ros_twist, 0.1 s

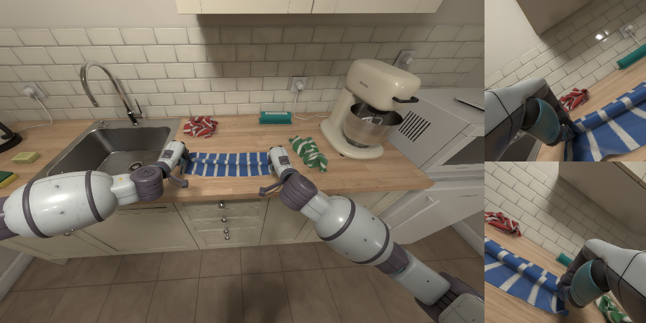R 676 -178 952, 61 -2 -79, 79 -3 61, 0, tips 20 46 153, 30 57 153, 6 61 154. L 739 198 955, 61 -8 -79, -78 11 -62, 0, tips 21 -43 155, 29 -60 154, 6 -59 154. Base. Head -5 45. Camera 194 -7 1450, 70 -6 -71, -9 -100 0

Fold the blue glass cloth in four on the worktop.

right_twist: {linear: {x: 0.000, y: 0.000, z: 0.000}, angular: {x: 0.00, y: 0.00, z: 0.00}}
right_gripper: {position: 0.017}
right_thumb: {thumb_x: -0.010, thumb_y: -0.149, thumb_z: 0.009}
right_index: {index_x: -0.001, index_y: 0.094, index_z: -0.008}
right_middle: {middle_x: 0.001, middle_y: 0.083, middle_z: -0.009}
left_twist: {linear: {x: 0.000, y: 0.000, z: 0.000}, angular: {x: 0.00, y: 0.00, z: 0.00}}
left_gripper: {position: 0.019}
left_thumb: {thumb_x: 0.000, thumb_y: 0.150, thumb_z: 0.010}
left_index: {index_x: -0.009, index_y: -0.161, index_z: 0.001}
left_middle: {middle_x: 0.000, middle_y: -0.152, middle_z: 0.020}
cmd_vel: {linear: {x: 0.000, y: 0.000}, angular: {z: 0.00}}
head: {pan: 0.00, tilt: 0.00}
